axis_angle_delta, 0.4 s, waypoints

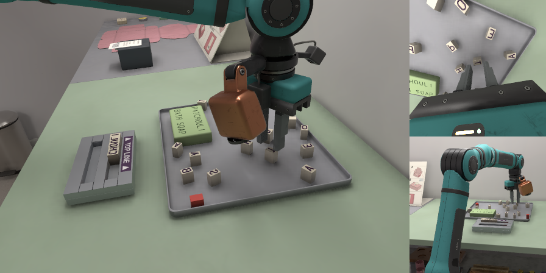R 828 -1 53, 0 0 -100, 71 -70 0, 26. Camera 769 -464 349, -10 85 -52, 99 7 -8

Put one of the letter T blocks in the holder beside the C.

position: 0.0 0.0 -2.2; rotation: -0.10 -0.18 -0.98 0.5
